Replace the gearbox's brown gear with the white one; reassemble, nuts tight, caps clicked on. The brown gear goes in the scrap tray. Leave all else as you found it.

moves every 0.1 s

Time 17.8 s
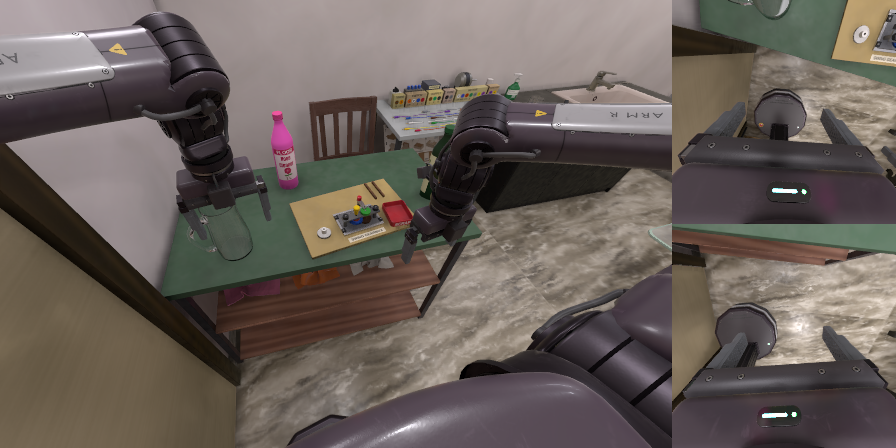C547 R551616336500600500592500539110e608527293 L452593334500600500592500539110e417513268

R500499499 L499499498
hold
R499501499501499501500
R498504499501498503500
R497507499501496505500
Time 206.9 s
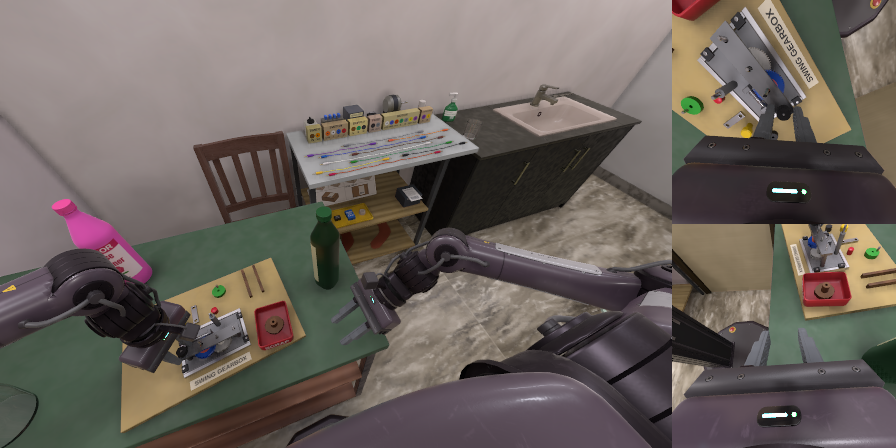C547 R501645303429564471462500592040e612580286 L416651295500600500487500401027e376557239

L500500499500441500500e501502502
L500499499500441500500e501497503
L501499499500441500500
L501500499500442500500e500504500
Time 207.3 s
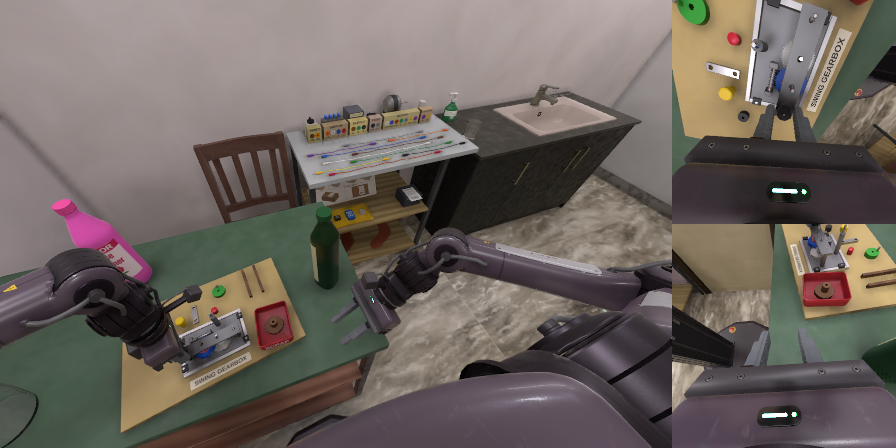C547 R501645303429564471462500592040e612580285 L417651294500600500570500428027e376558239

L499500499500441500500e500495502
L500499499500441499500
L500499499500441500500
L500500499500441500500e500506499
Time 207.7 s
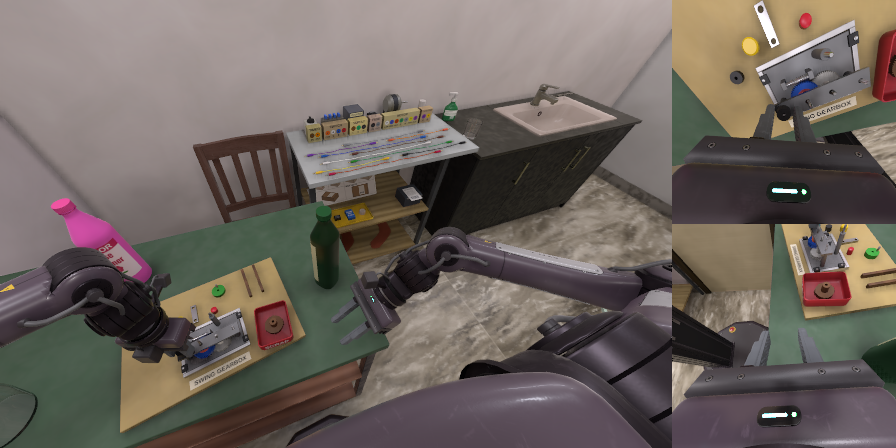C547 R501645303429564471462500592040e612580286 L416651294500600500600500510027e376558238

L500499499500444500500
L500499499500459500500
L500500499500475500483
L500500499500488500500
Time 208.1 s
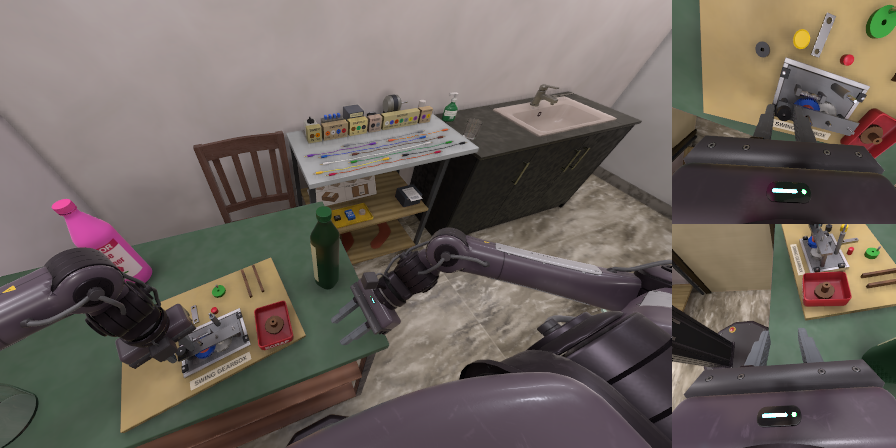C547 R501645303429564471462500592040e612580286 L416651294500600500575500567027e376560238

hold
hold
hold
hold
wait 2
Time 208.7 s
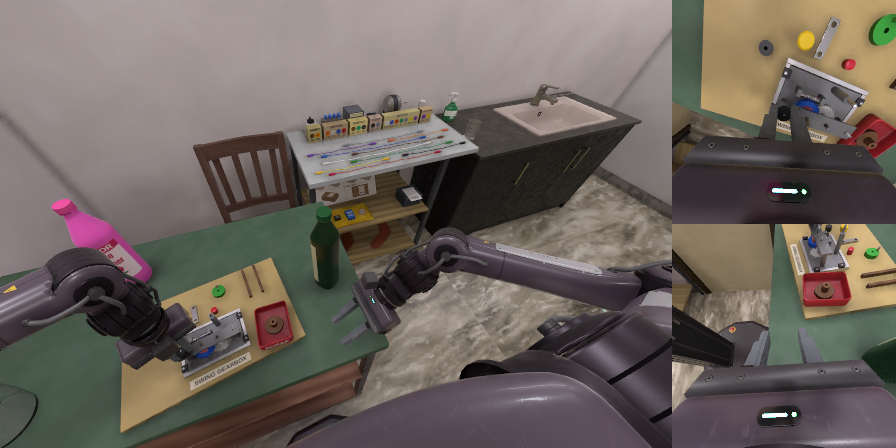C547 R501645303429564471462500592040e612580285 L416651294500600500572500569018e376560238

L500499499501525500500
L500499499501550500500e500492502
L500499499500558500500
L500499499500559500500
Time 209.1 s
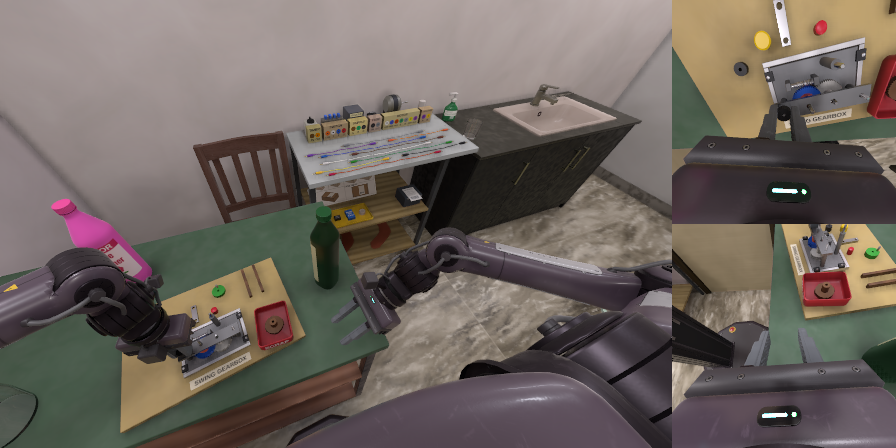C547 R501645303429564471462500592040e612580285 L416651295500600500600500505018e376558239

L500499499501559500500
L500499499500559500500e501491504
L500499499500559500500
L500499499500559500500
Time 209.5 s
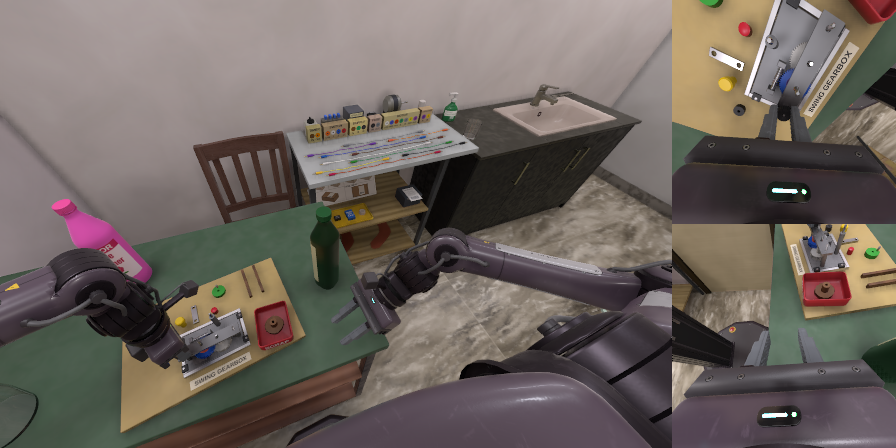C547 R501645303429564471462500592040e612580285 L417652295500600500566500425018e376555240

L500499499500559500500e501491504
L500499499500559500500
L500499499500559500500
L500499499500559500500
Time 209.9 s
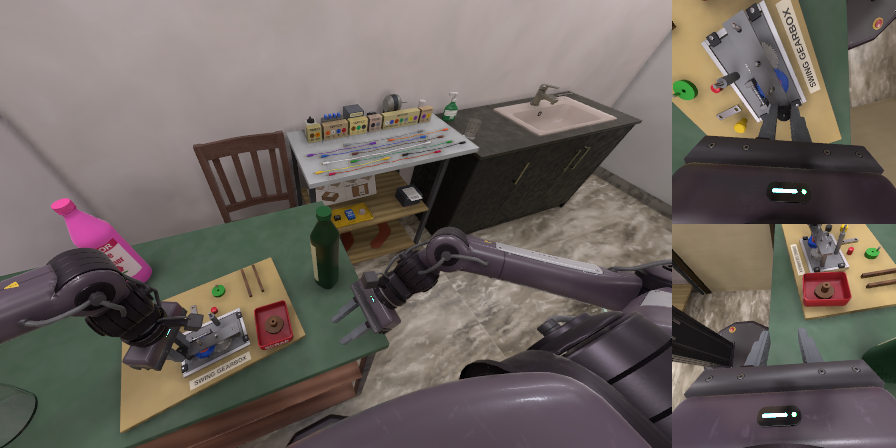C547 R501645303429564471462500592040e612580286 L417651295500600500483500401018e377552241

L500499499500559500500e501491503
L500499499500559500500
L500499499500559500500
L500499499500559500500e502489504
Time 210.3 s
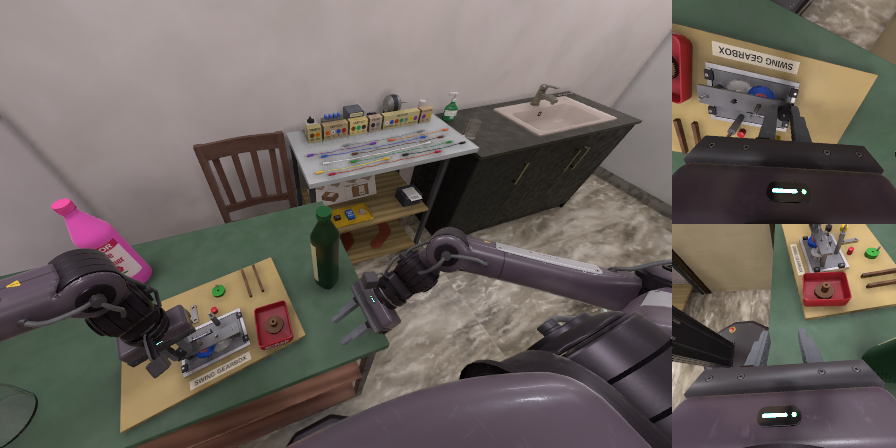C547 R501645303429564471462500592040e612580286 L417651295500600500412500452018e377548242

L500499499500559500500
L500499499500559500500
L500499499500559500500
L500499499500559500500e501498502
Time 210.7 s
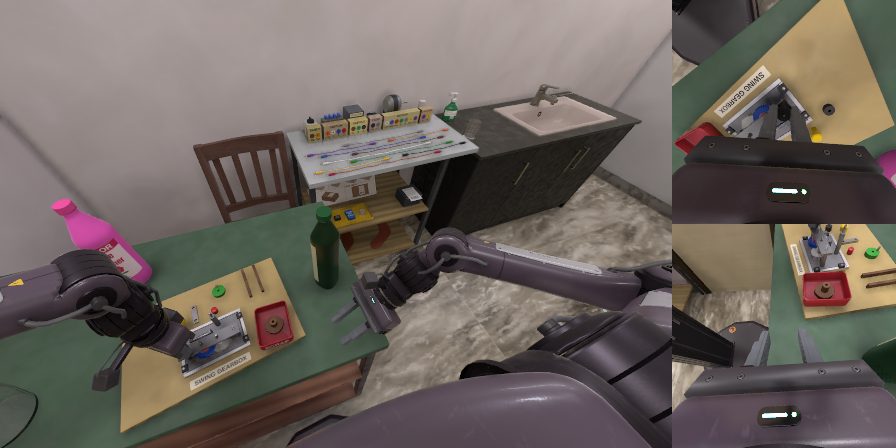C547 R501645303429564471462500592040e612580285 L416651294500600500408500539018e378545243

L500499499500559500500
L500499499501559500500e500502500
L500499499501559500500
L500499499500559500500
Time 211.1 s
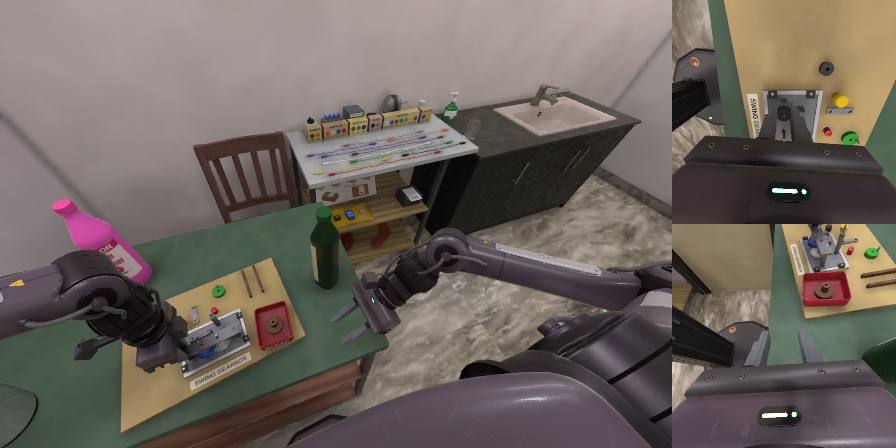C547 R501645303429564471462500592040e612580285 L416652295500600500473500596018e378544243

L500499499500559500500
L500499499501556500500
L500499499501542500500
L500499499500525500510
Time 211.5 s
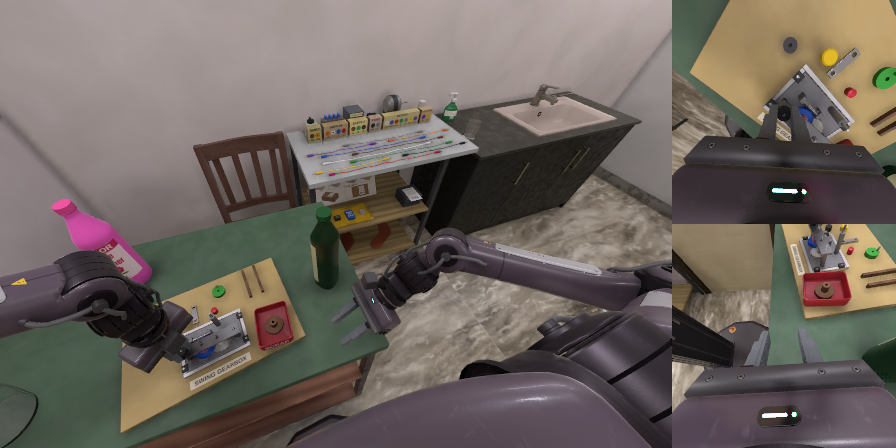C547 R501645303429564471462500592040e612580285 L416652294500600500543500590018e379541245

L500499499500511500500
hold
hold
hold
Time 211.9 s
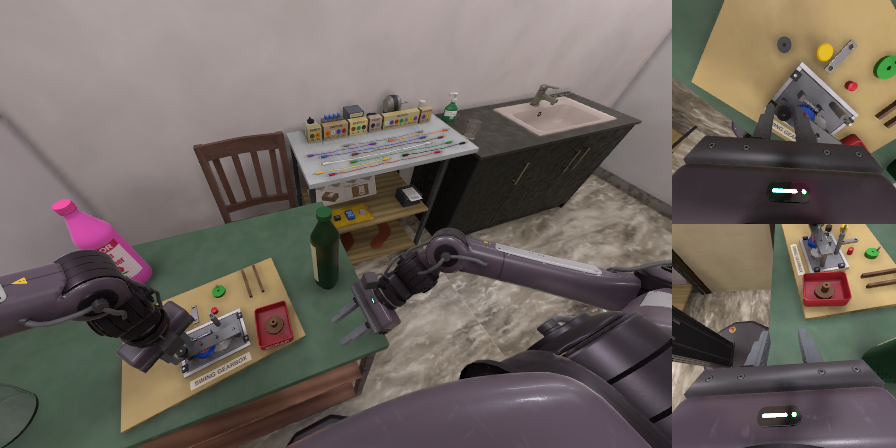C547 R501645303429564471462500592040e612580285 L416652295500600500548500588028e380541245

hold
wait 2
L500500499500476500500
L500500499500451500500e497508497
L500499499500442500500
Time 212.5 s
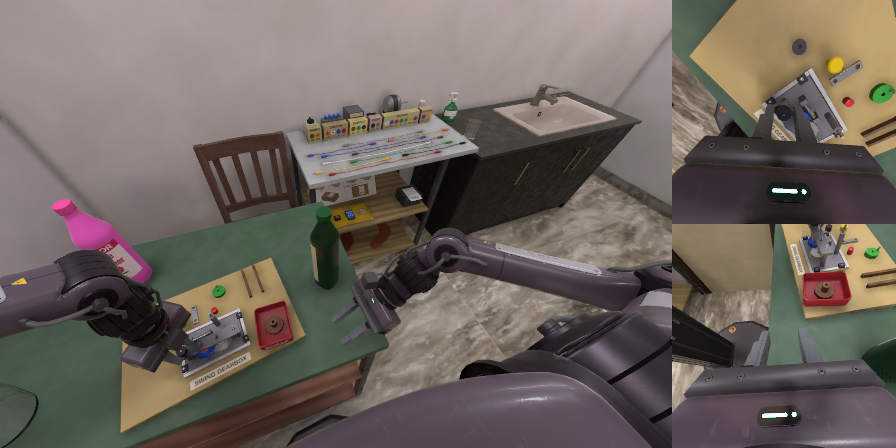C547 R501645303429564471462500592040e612580285 L416651294500600500513500599028e379542244

L500499499500441500500
L500500499500441500500e497509497
L500500499501441500500
L500499499500441500500
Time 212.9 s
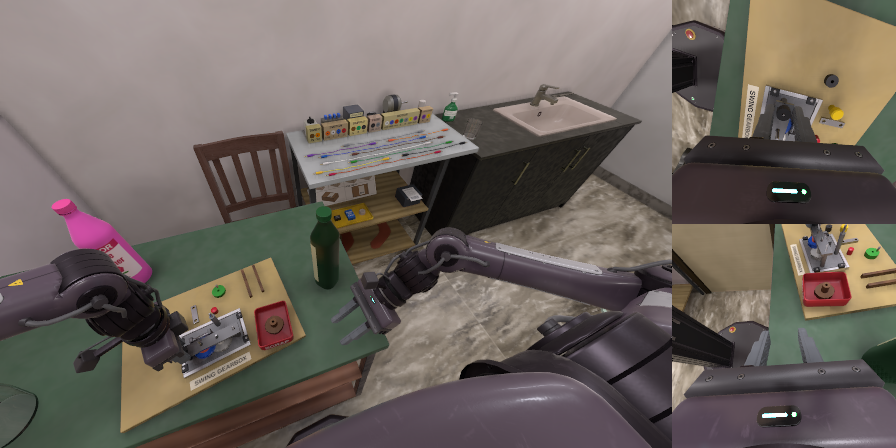C547 R501645303429564471462500592040e612580285 L416651295500600500431500572028e378547242

L500500498500441500500
L500500499500441500500e498507497
L500499499500441500500
L500499499500441500500
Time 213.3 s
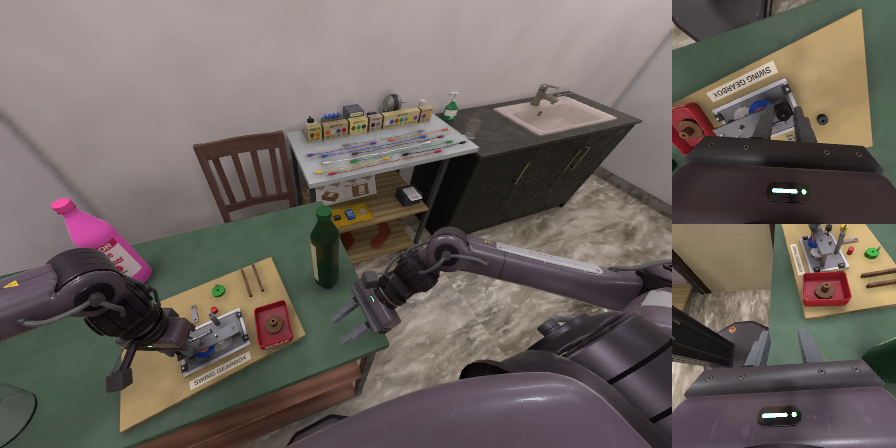C547 R501644303429564471462500592040e612580286 L416651294500600500400500491028e377550241

L501499499500441500500
L500500499500441500500e500507500
L500500499500441500500
L500500499500441500500
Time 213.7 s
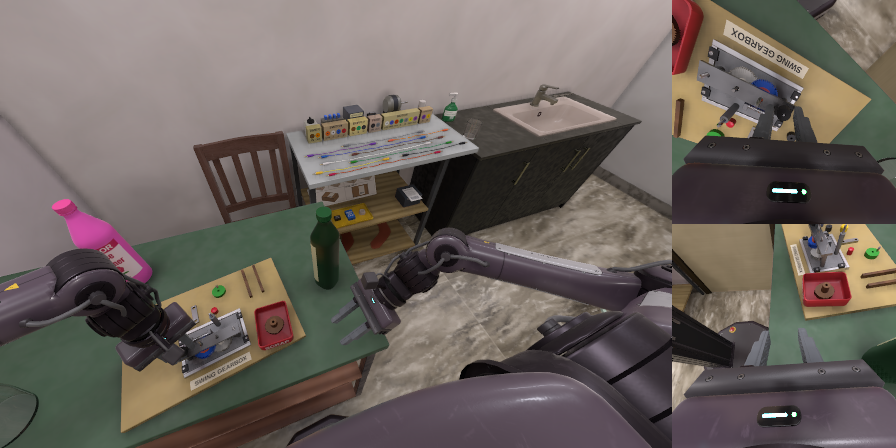C547 R501645303429564471462500592040e612580285 L417652294500600500445500416028e376555240

L500500499500441500500e499506498
L500499499500441500500
L500499499500441500500
L500499499500441500500
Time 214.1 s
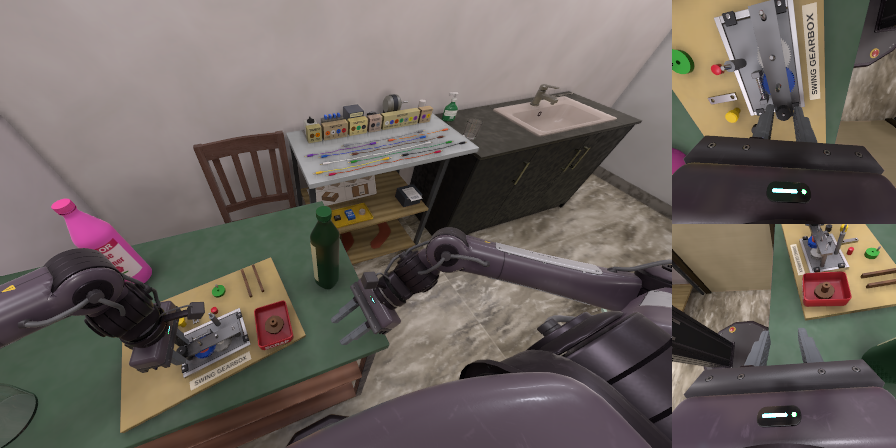C547 R501645303429564471462500592040e612580286 L417651294500600500531500405028e376557238

L500499499500441500500e501500502
L500500499500441500500e501494504
L500500500500441500500
L500499499500441500500e501501502
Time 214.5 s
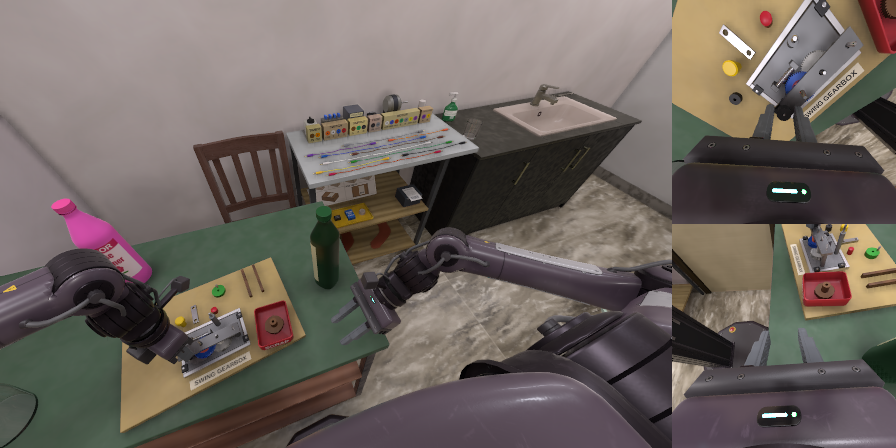C547 R501645303429564471462500592040e612580286 L416651295500600500594500465028e376558239

L500499499500441500500e501497503
L500499499500441499500
L500500499500444499500
L500500499500459500500e500502500
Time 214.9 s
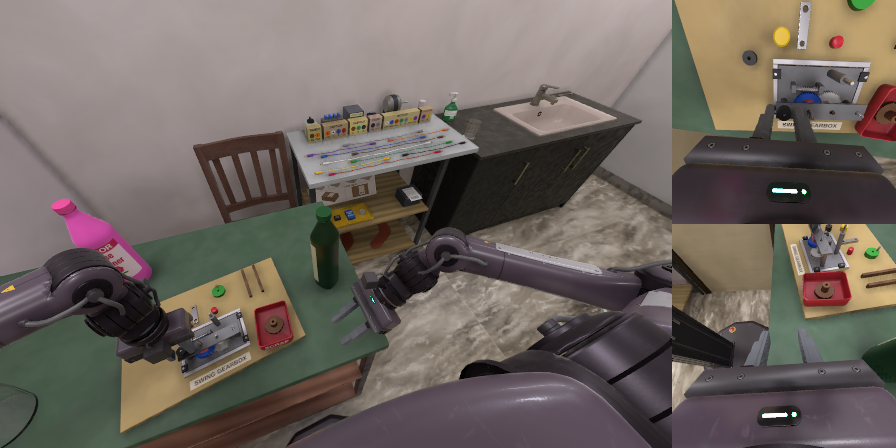C547 R501645303429564471462500592040e612580286 L416651295500600500586500550028e376559238

L500500499500475500482
L500499499500489500500
L500500498500497500500
hold
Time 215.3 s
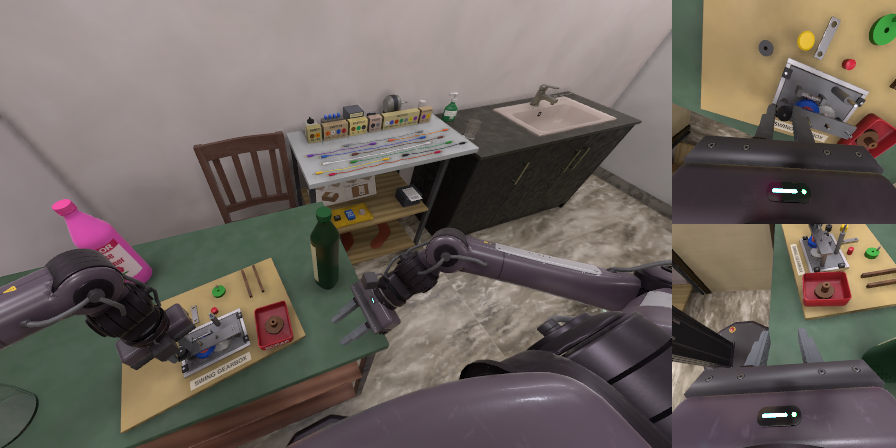C547 R501645303429564471462500592040e612580285 L416652295500600500573500569019e376559238

hold
hold
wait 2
L500499499500525500500
L500499499500550500500
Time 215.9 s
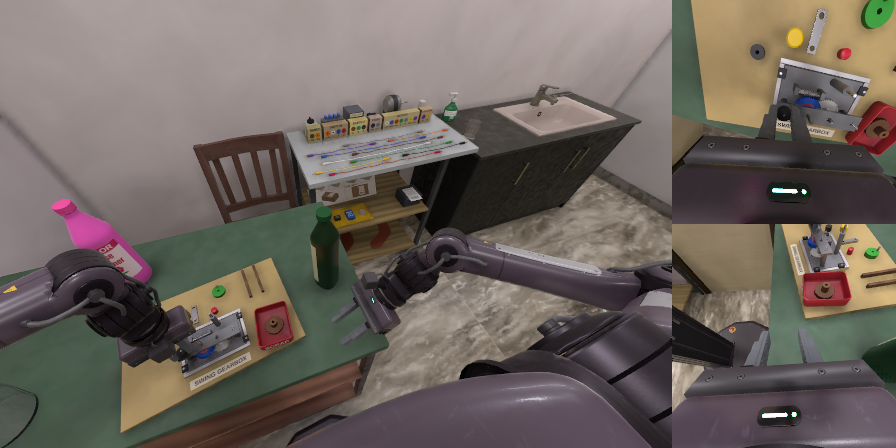C547 R501645303429564471462500592040e612580285 L416652295500600500588500548018e376559238

L500499499500558500500
L500499499500559500500e501493504
L500499499500559500500
L500499499501559500500e501492503
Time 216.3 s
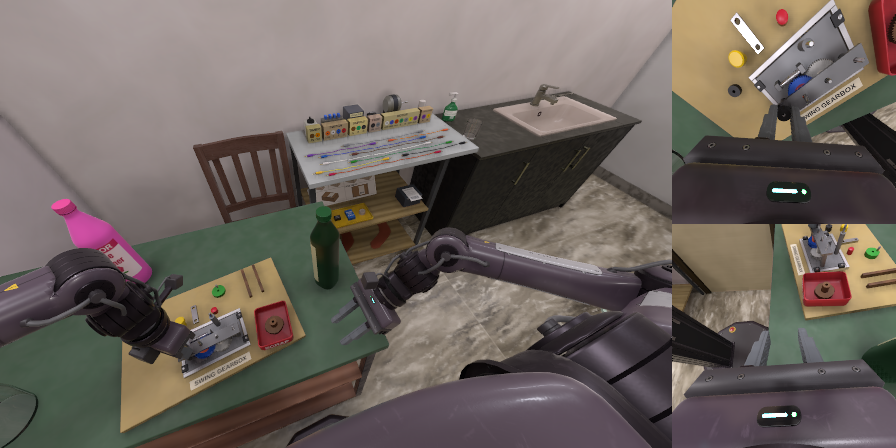C547 R501645303429564471462500592040e612580285 L416652295500600500592500462018e376556239

L500499499501559500500
L500499499500559500500e503492504
L500499499501559500500
L500499499501559500500e502491504
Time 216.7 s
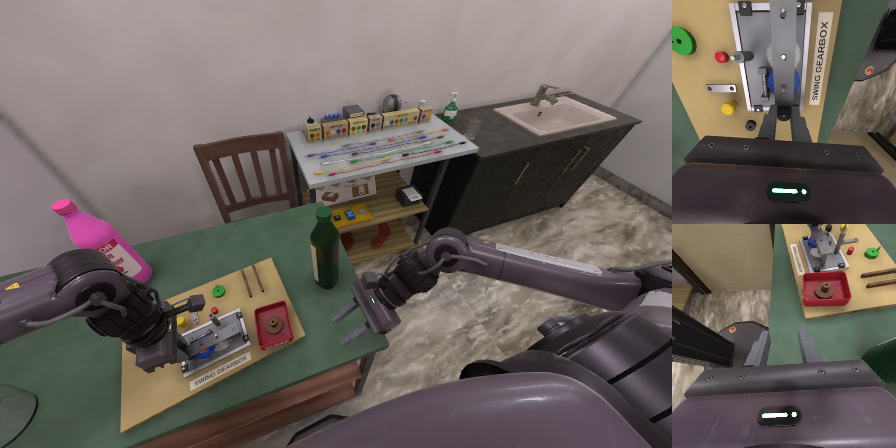C547 R501645303429564471462500592040e612580285 L417652294500600500527500404018e376553240

L500499499500559500500
L500499499501559500500
L500499499501559500500e501491502
L500499499500559500500
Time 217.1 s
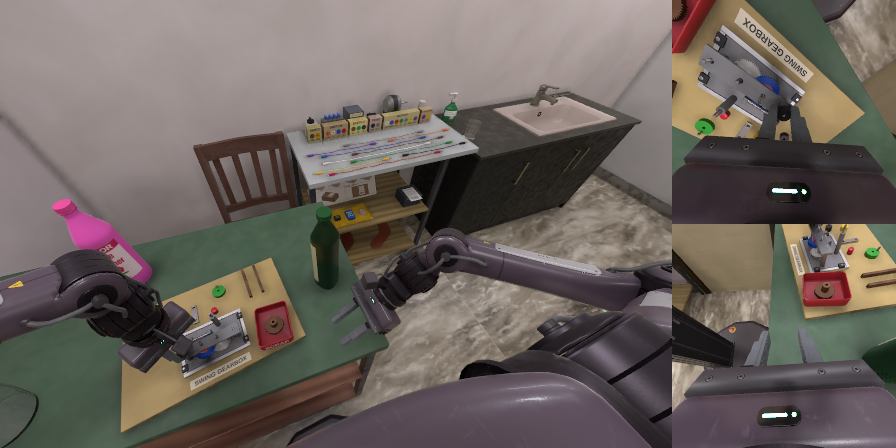C547 R501645303429564471462500592040e612580285 L417652294500600500441500419018e377549242

L500499499500559500500
L500499499501559500500e503490504
L500499499501559500500
L500499499500559500500e501498502
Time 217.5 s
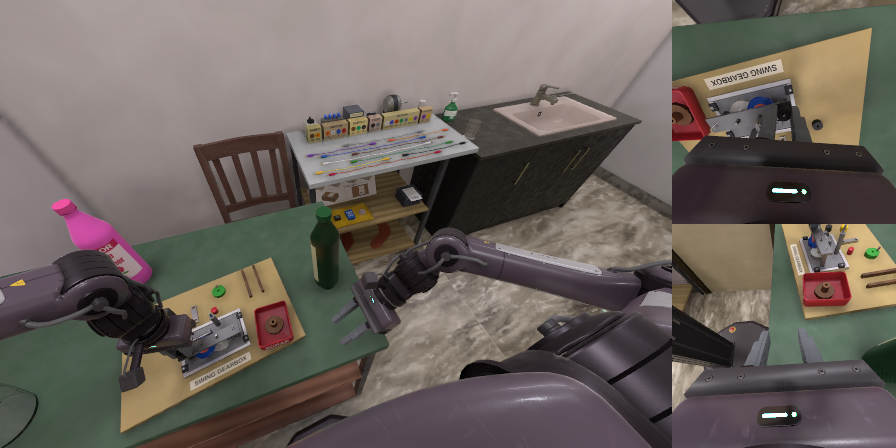C547 R501645303429564471462500592040e612580285 L416652294500600500400500495018e378544243

L500499499500559500500
L500499499500559499500e500503500
L500499499500559500500
L500499499500559500500e501499502
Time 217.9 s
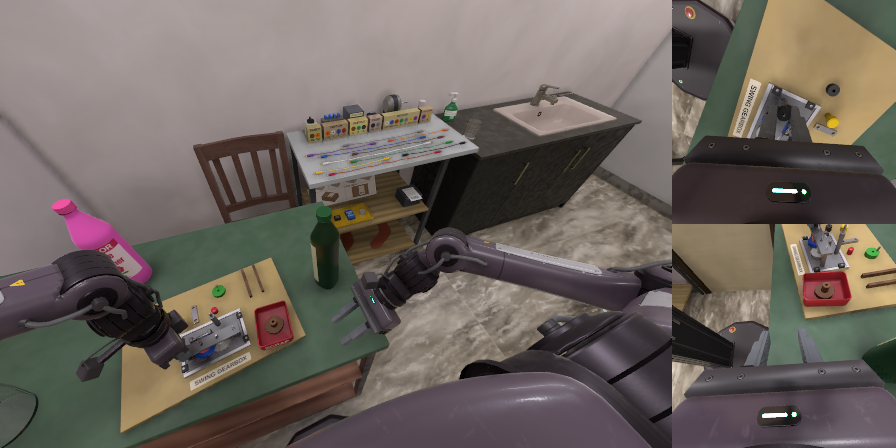C547 R501645303429564471462500592040e612580285 L417652294500600500434500575018e378545243

L500499499500559500500e499502499
L500499499500559500500
L500499499500559500500
L500499499500556500500
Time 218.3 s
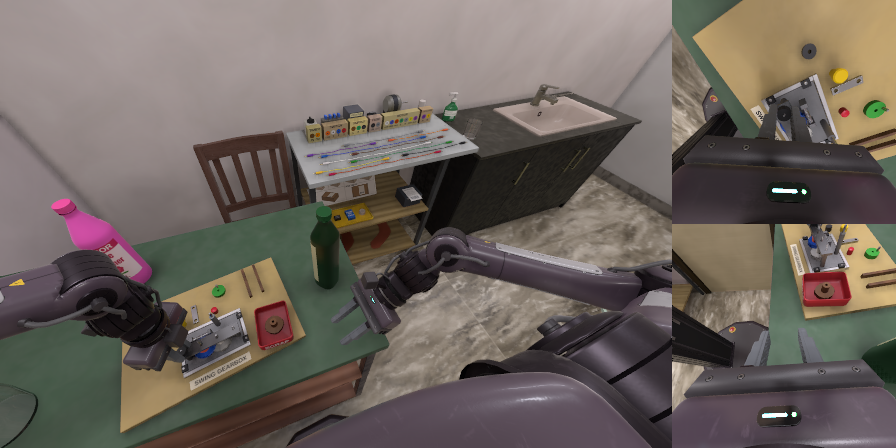C547 R501645303429564471462500592040e612580285 L417652294500600500517500599018e379543244

L500499499500541500500
L500499499500525500510
L500499499500512500509
hold
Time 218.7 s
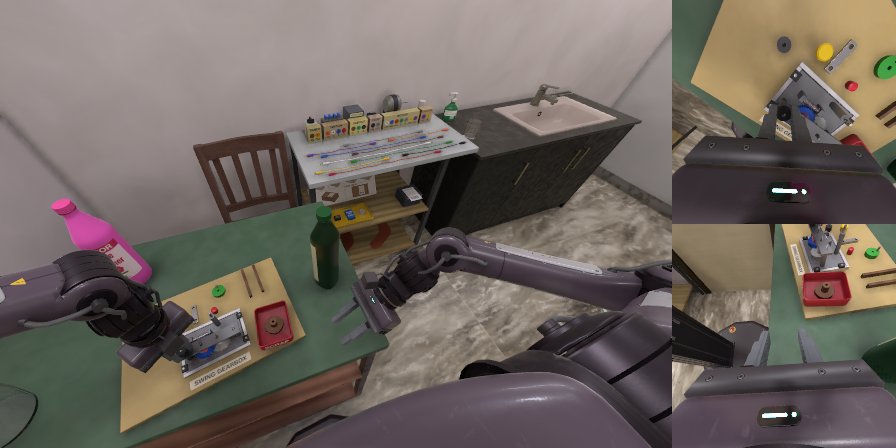C547 R501645303429564471462500592040e612580285 L416652295500600500548500588024e379542244

hold
hold
hold
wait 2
L500500499500475500500
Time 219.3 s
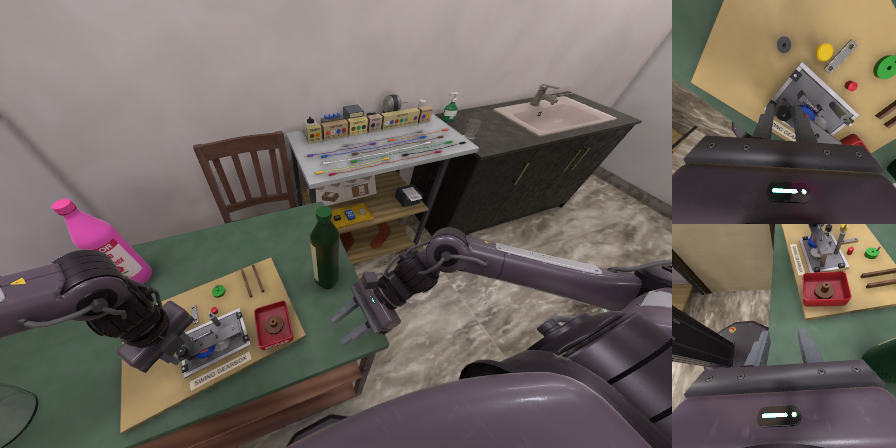C547 R501645303429564471462500592040e612580285 L416651295500600500544500590027e379542244

L500500499500450500500e497507497
L500500499500442500500
L500499499500441500500
L500499499500441500500
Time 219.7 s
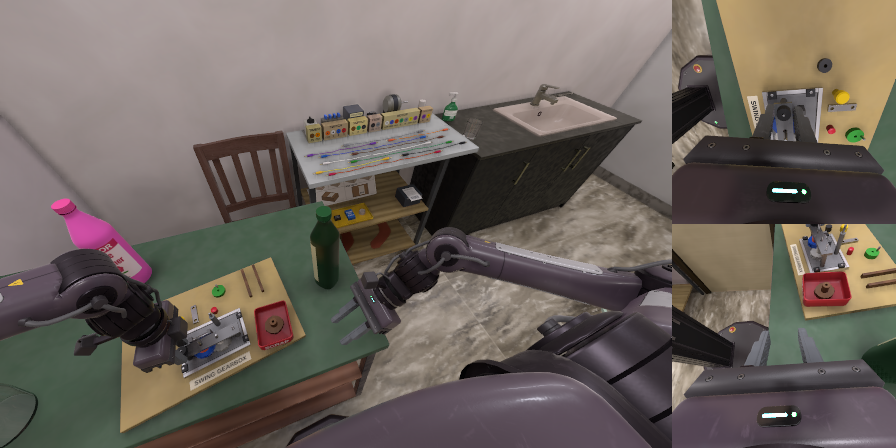C547 R501645303429564471462500592040e612580285 L416651295500600500458500591027e378546243

L500499499500441500500e499508499
L500500499500441500500
L500500499501441500500
L500500498500441500500
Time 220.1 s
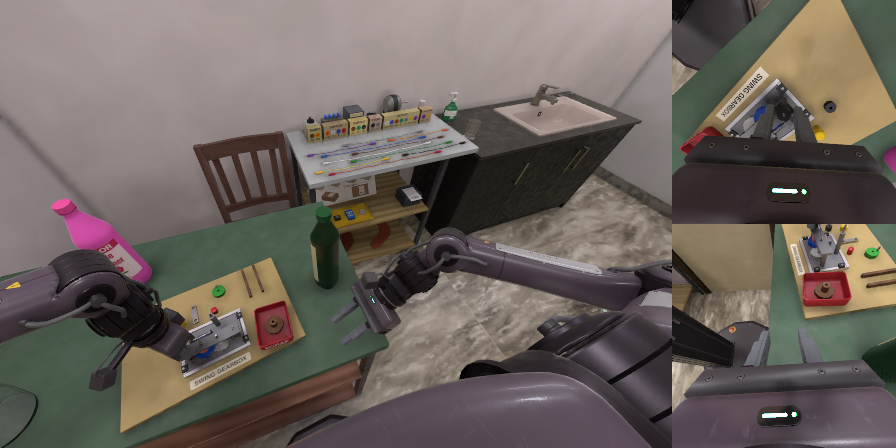C547 R501645303429564471462500592040e612580285 L416652294500600500403500524027e377550241

Re499501501 L500499498500441500500e499506499
L500499499500441500500
L500499500500441500500
L500500499500441500500
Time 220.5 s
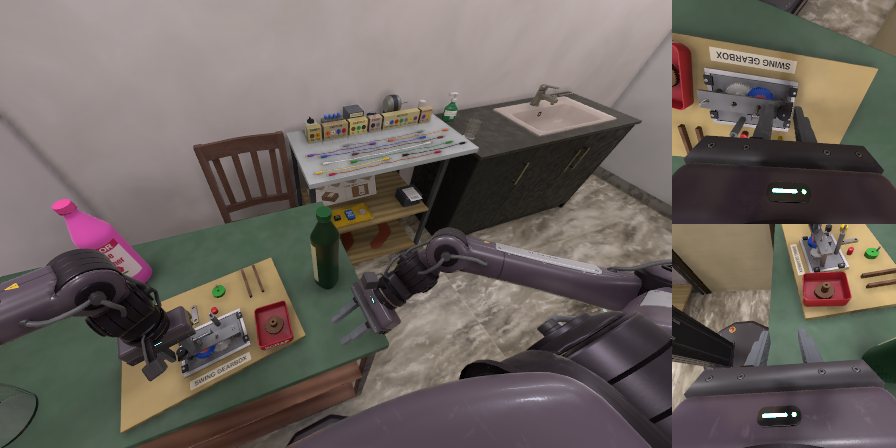C547 R501645303429564471462500592040e612580286 L416652295500600500421500439027e376553240

L500500499500441500500e500505500
L500500499500441500500
L500499500500441500500
L500500499500441500500
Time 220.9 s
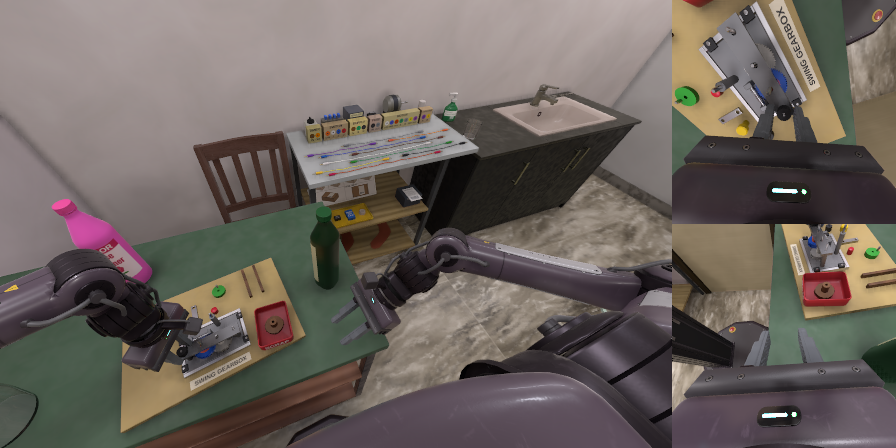C547 R501645303429564471462500592040e612580286 L416652295500600500499500400027e376557239

L500499499500441500500
L500499499500441500500e501501502
L500500498500441500500e501496503
L501499499500442500500
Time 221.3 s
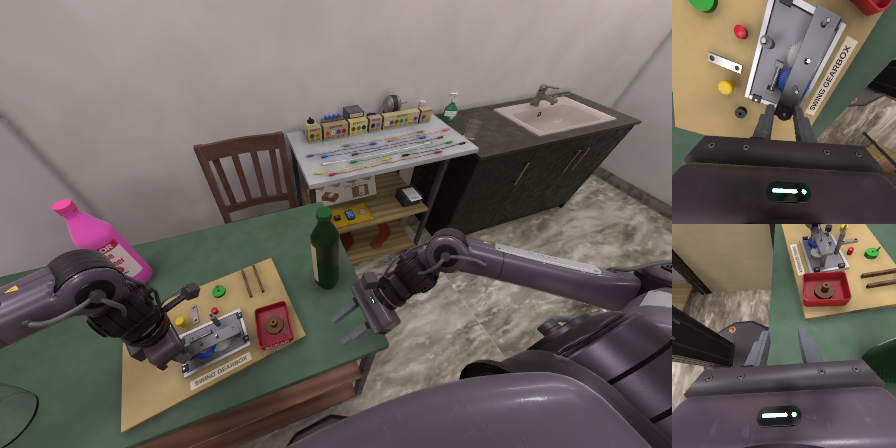C547 R501646303429564471462500592040e612580286 L416652294500600500577500436027e376558239

L501499499500442500500e500504500
L500500499500441500500e500496502
L500500499500441500500
L500499499500441500500e500502500
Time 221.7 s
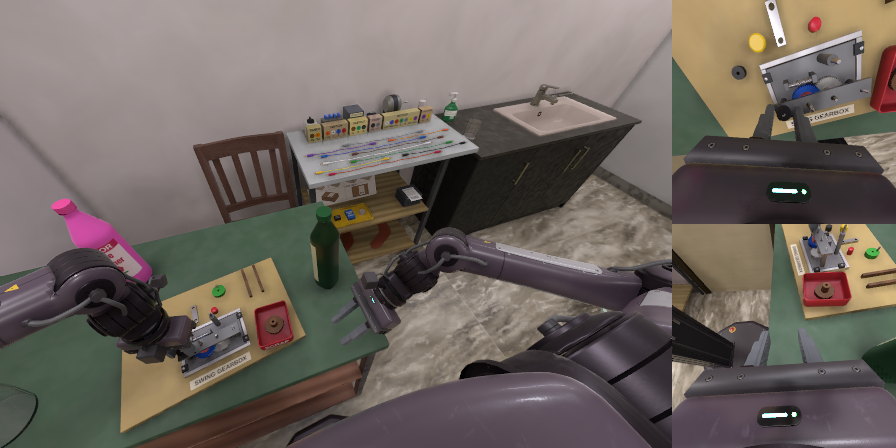C547 R501645303429564471462500592040e612580286 L417652295500600500598500520027e376558239

L500499499500444499500
L500499499501458500500
L500500498500475500482
L500500499500489500500
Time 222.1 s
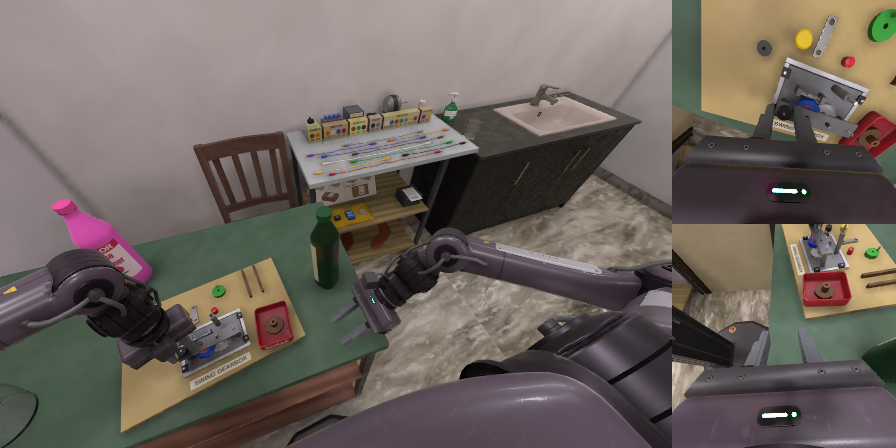C547 R501645303429564471462500592040e612580286 L417652294500600500573500568027e376560238

L500500499500497500500
hold
hold
hold
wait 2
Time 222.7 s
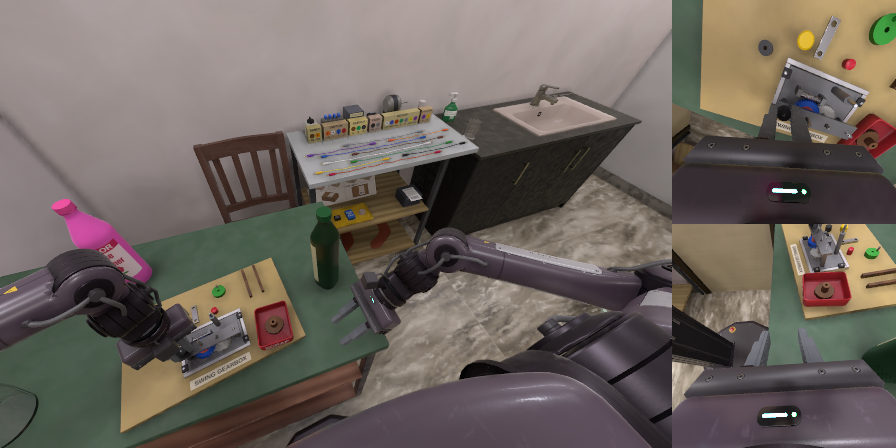C547 R501645303429564471462500592040e612580286 L417652294500600500573500569018e376560238

L500499499500523500500
L500499499500547500500e501493504
L500499499500555500500
L500499499500555500500
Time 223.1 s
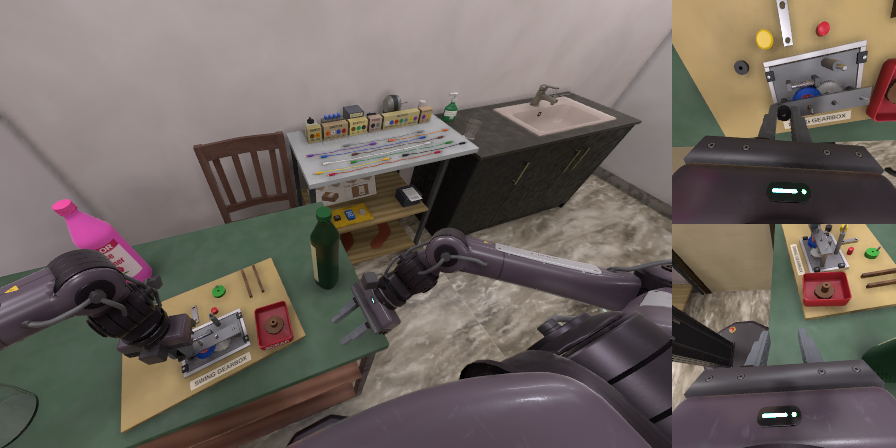C547 R501645303429564471462500592040e612580286 L417652294500600500600500509018e376558239

L500499499500555500500e501492504
L500499499500555500500
L500499499500556500500
L500499499500556500500
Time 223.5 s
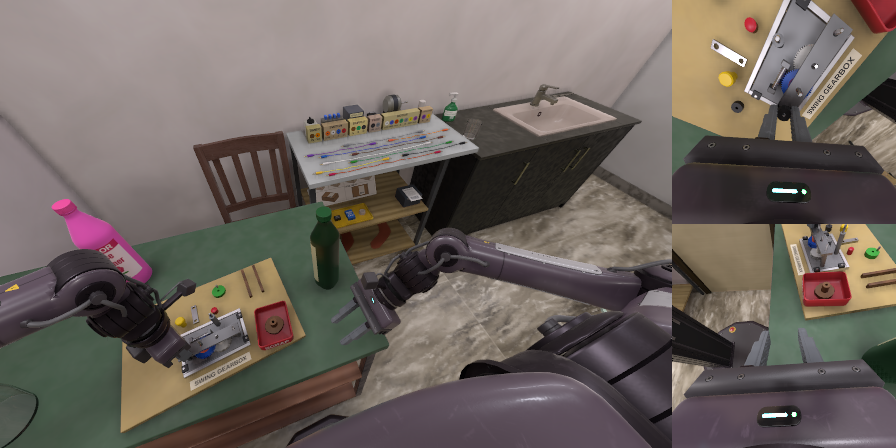C547 R501645303429564471462500592040e612580286 L417652294500600500573500432018e376555239

L500499499500555500500e501491505
L500499499500555500500
L500499499500556500500
L500499499500556500500
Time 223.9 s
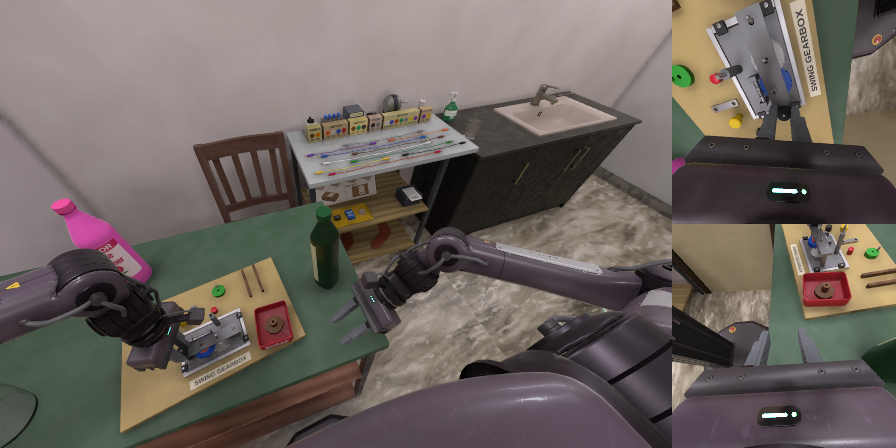C547 R501645303429564471462500592040e612580286 L417652294500600500497500400018e377552241

L500499499500555500500e501491503
L500499499501555500500
L500499499501556500500
L500499499500556500500e503490506
